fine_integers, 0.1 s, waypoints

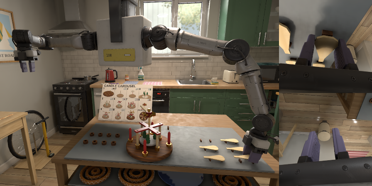R 340 -431 1287, 1 0 -100, -48 87 0, 28. L 162 696 902, 4 -17 -99, 97 25 -1, 41. Base. Camera 948 469 1360, -90 -36 -23, -37 93 -1
33964,-43069,128749,-7845,30355,31,2801,16161,69643,90214,18388,23776,-1641,4065,0,0,0

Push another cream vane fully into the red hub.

33988,-43027,128738,-7846,30355,33,2801,17095,68645,94822,19521,23372,-1356,3066,55,20,3
